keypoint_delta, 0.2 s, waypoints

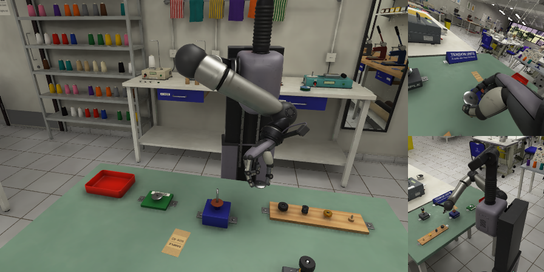R 144 376 535, 8 88 -47, -97 -4 -23, 18, tips 13 18 104, 12 61 105, 6 37 60, -8 34 53. Base. Camera 501, 0 42 91, 100 0 0

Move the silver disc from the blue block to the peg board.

R564509492508499509539500506t500504499i500497499m500500500r500500500 B500500500
